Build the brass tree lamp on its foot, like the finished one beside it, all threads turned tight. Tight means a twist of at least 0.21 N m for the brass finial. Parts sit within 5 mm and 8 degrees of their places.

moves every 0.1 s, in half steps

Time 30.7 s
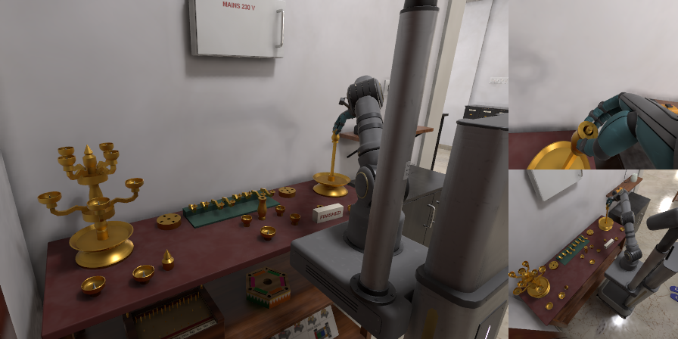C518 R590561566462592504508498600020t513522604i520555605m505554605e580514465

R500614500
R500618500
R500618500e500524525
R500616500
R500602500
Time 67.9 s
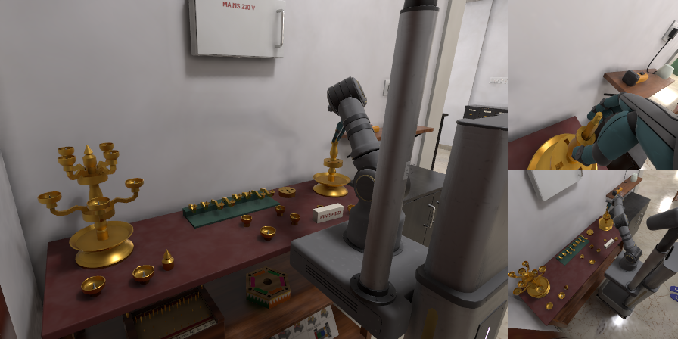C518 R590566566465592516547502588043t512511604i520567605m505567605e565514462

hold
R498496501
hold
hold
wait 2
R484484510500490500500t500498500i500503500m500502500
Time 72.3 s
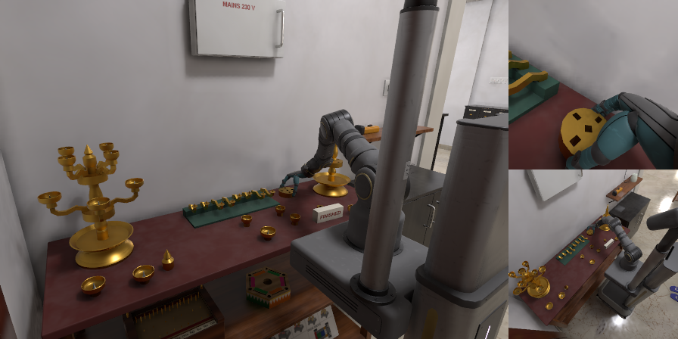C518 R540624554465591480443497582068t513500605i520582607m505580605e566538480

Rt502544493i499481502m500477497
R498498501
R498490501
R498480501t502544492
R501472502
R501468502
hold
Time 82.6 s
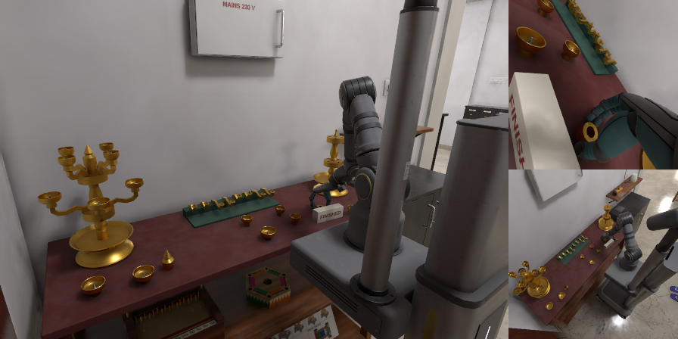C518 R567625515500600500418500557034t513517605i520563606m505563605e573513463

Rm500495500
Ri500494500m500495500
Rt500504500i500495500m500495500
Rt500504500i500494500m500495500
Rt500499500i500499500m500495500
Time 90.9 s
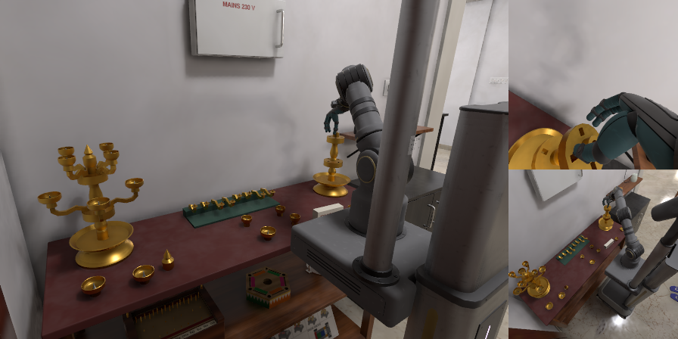C518 R584558565499600500469499595037t513514604i520564605m505564605e572506467

Re531488491
Re531490491
hold
hold
hold
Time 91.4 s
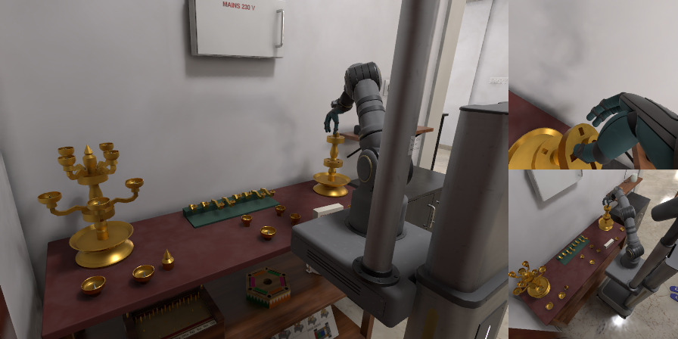C518 R585558565499600501470499595037t513514604i520564605m505564605e577504465

hold
R480496490t500498500i500502500m500502500
R456492477t500495500i500505500m500505500
R424496452500504500500
R404506430500506500500
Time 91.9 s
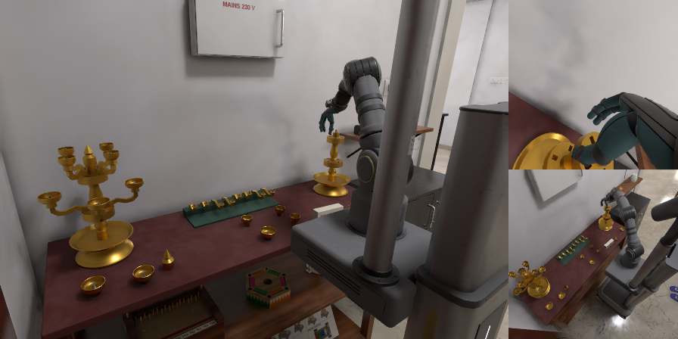C518 R577558560499600501471499596046t513510604i520569605m505569605e574501461

R394516414500514500500
R391524407500520500500
R394528403500530500500
R396532403498538501500
R396534401498546501500
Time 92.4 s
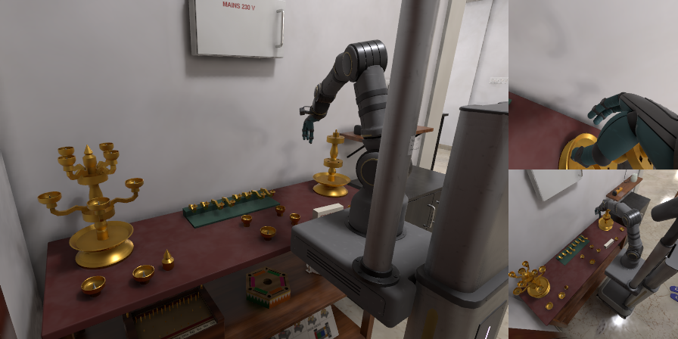C518 R554563540500600501490499599047t513510604i520569605m505569605e568492442

R396536401498554501500
R394538401500560500500
R396536403502564499500
R396536403502562499500
R398536402502560499500
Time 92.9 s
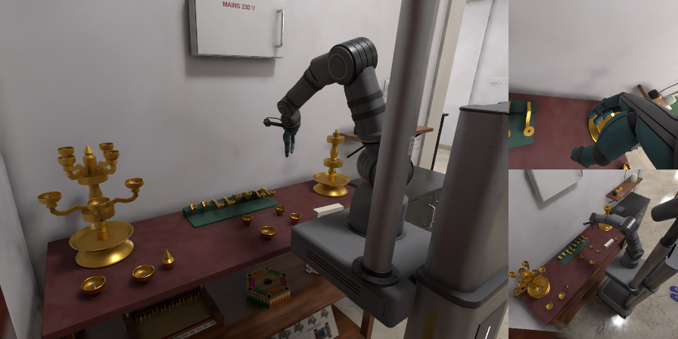C518 R532571520500600501532500595047t513510604i520569605m505569605e556492429

R399538399500552500500
R399538399500542500500
R401540399500528500500
R401540399
R403542398498496501500
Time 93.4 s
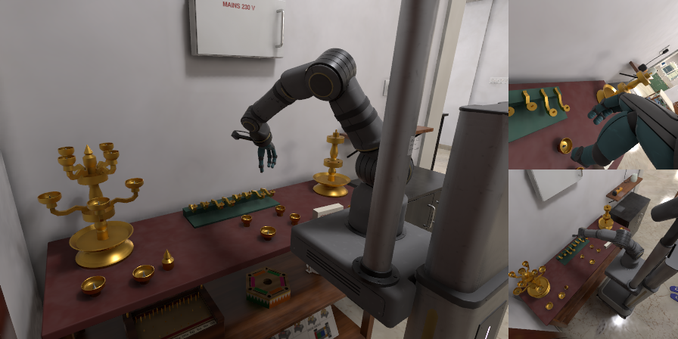C518 R511580498500600502554499584047t513510604i520569605m505569605e542499418

R403542398498480501500
R405540397498466501500
R405538397498454501500
R405538397498444501500
R405538397498436501500
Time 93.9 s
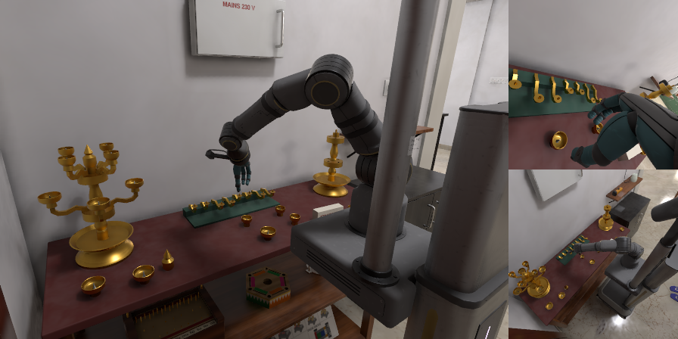C518 R490588476500600501527499596047t513510604i520569605m505569605e540503409

R405538397498432501500
R405536397500432500500
R407536397500436500500
R406536395498442501500
R406536395498448501500
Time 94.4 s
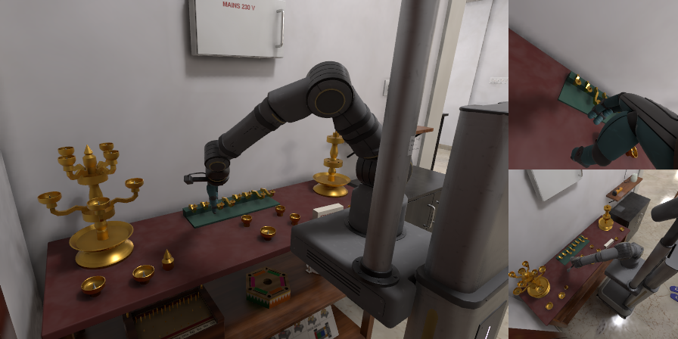C518 R470596454501600501481499598047t513510604i520569605m505569605e538506403

R407536397498456501500
R407536397499466503500
R407538397499474503500
R411538402498482501500
R420538409500488500500
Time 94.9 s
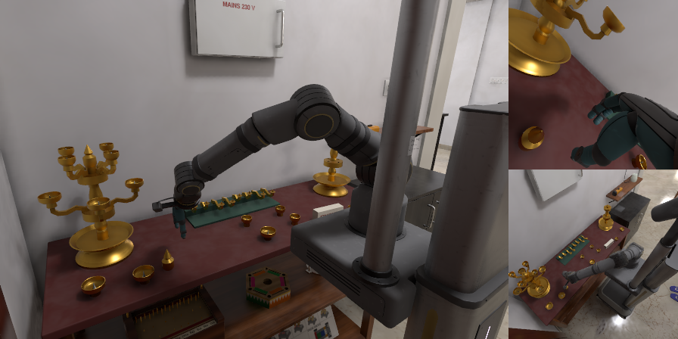C518 R450604432500600500460500592047t513510604i520569605m505569605e531517398

R440532432
R460526452
R479516476
hold
hold
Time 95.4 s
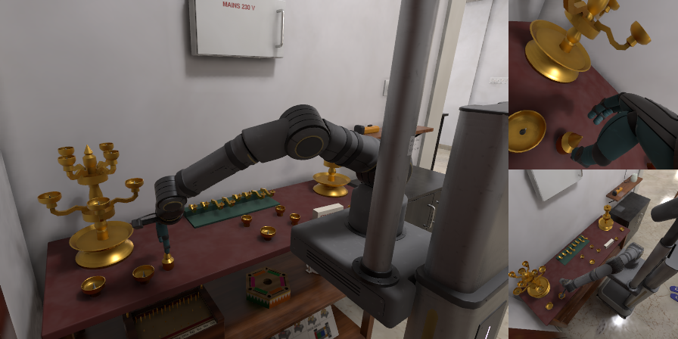C518 R443609423500600501458500591047t513510604i520569605m505569605e526526396

hold
hold
hold
hold
R502496506
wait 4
R504518499498496501500
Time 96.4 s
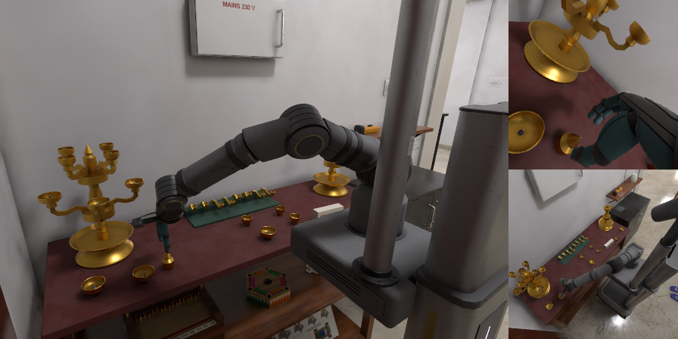C518 R443609424500600501458499591047t513510604i520569605m505569605e526526396

R505538496498494501500
R505560496498494501500
R504568499t500503500i500497500m500497500
R503562501t500505500i500498500m500499500
R501548502t500511499i500496499m500496499
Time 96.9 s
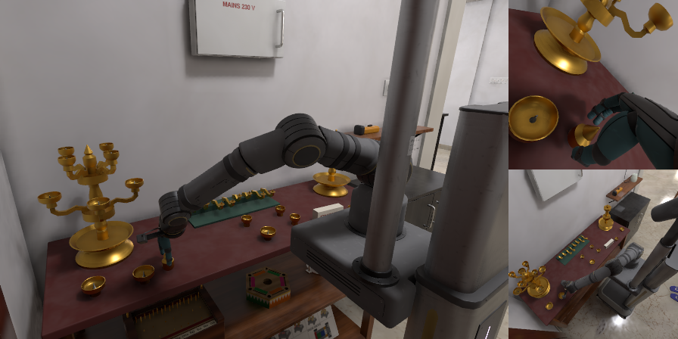C518 R443620423500600500455500590044t513511604i520567605m505568605e524531395

R501528502t500501500i500499500m500499500
Rt500507500i500496500m500495500
Rt500496501i500500501m500499501
Rt500501500i500498500m500498500
Rt500504500i500493500m500494500
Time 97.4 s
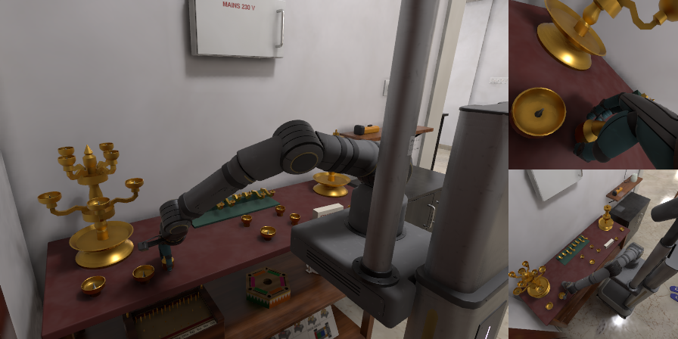C518 R443623423500600500455500589036t513516605i520565605m505564605e524534395

Rt500505500i500488500m500489500
hold
Rt500499500i500497500m500500499
Rt500508498i499499499m500499499
Rt501517496i499496498m500497498
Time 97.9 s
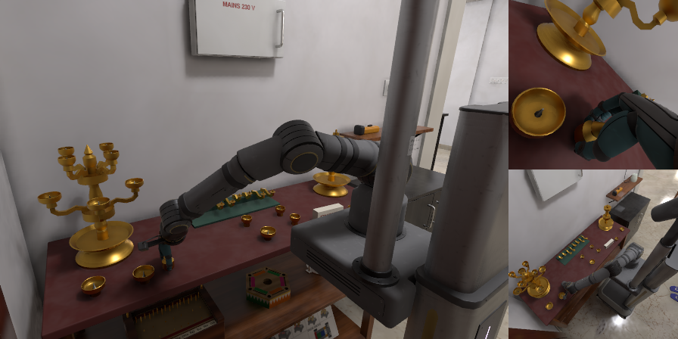C518 R443623423500600500455500589027t513518605i520557606m505559605e524534395

Rt502522494i499493498m500492498
R501496502i499491497m500492497
R501488502i499490497m499490497
R501476502
R501470502
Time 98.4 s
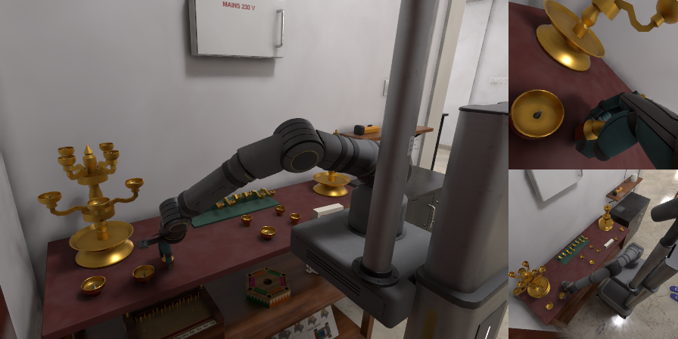C518 R443621423500600500455500589024t513521604i521557605m505558605e524533395

R501470502m500491497
R501478502
hold
hold
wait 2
R509480514500498500500
